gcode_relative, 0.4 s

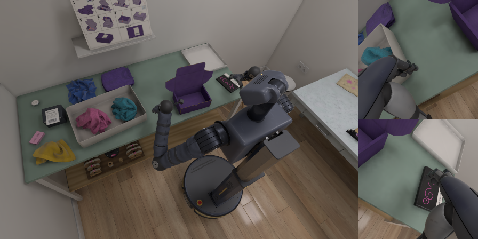R 416 -286 955, -16 0 -99, 99 -2 -16, 96, tips 15 -36 106, 21 130 107, 4 130 109, -12 131 105, -30 123 86. L 413 286 956, -17 0 -99, -99 0 17, 96, tips 15 12 123, 21 -104 125, 4 -106 126, -13 -107 122, -28 -104 102. Base. Camera -191 564 2001, 44 -29 -85, -47 -88 6

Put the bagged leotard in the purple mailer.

T1 G91 G1 X29.2 Y-19.4 Z-11.0 A-1.1 B-1.3 C-15.5 S96.0
T1 M100 (thumb) 0.6 2.7 1.5
T1 M100 (index) 0.0 -0.3 0.9
T1 M100 (middle) 0.0 -1.2 1.1
T1 M100 (ring) -0.1 -1.1 1.1
T1 M100 (little) 0.5 -0.7 1.3
